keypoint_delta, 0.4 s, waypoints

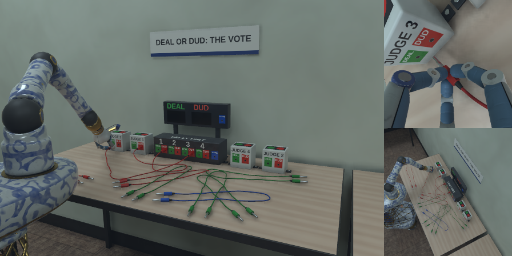R -438 443 1604, 16 74 66, -14 67 -73, 8, tips 0 -9 143, 12 5 144, -12 5 144. Base. Camera 489, 0 21 98, 100 2 0

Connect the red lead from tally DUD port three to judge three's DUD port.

R481501501544496487540486502t500502499i490498495m511497495 B500500500
